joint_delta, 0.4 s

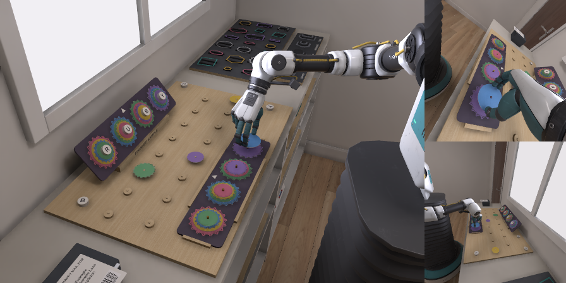R joints -6 60 111 88 -69 -52, 372 -350 66, 1 1 -100, 42 91 1, 53, tips 16 13 124, 23 81 125, 6 83 125, -10 42 56, -22 42 50. Torso joints 382. Base. Camera 378 585 756, 9 -79 -61, -99 -13 2

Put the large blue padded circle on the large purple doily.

R507463480473483481485t500507499i500500500m500494499r500500500l501499500 B500500500
